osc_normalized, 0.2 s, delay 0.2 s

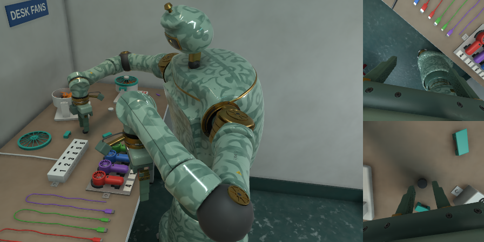R 487 -339 35, 0 1 -100, -34 94 1, 37. L 369 235 205, 0 0 -100, 0 -100 0, 110. Base. Camera 478 758 707, -33 -79 -51, -94 35 7

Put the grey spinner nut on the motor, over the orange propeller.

[-0.005, -0.003, -0.031, 0.000, 0.000, 0.000, 0.33, 0.000, 0.000, 0.000, 0.000, 0.000, 0.000, -1.00, 0.000, 0.000, 0.000]
